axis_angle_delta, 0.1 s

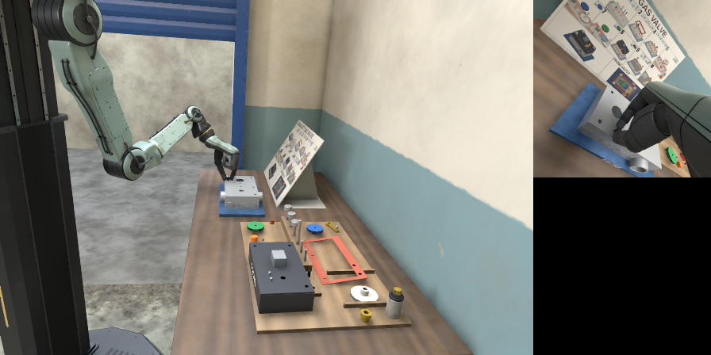R 320 483 884, 13 -13 -98, 96 27 9, 0, tips 19 43 149, 22 69 150, 8 53 76, -13 51 67. Base. Camera 748 -782 1343, -20 92 -32, 97 23 7

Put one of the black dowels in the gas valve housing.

position: 0.0 0.0 0.0; gripper: 0.1; thumb: 0.0 -0.2 0.0; index: -0.1 0.2 0.0; middle: 0.0 0.0 0.0; ring: 0.0 0.0 0.0
base: 0.0 0.0 0.0
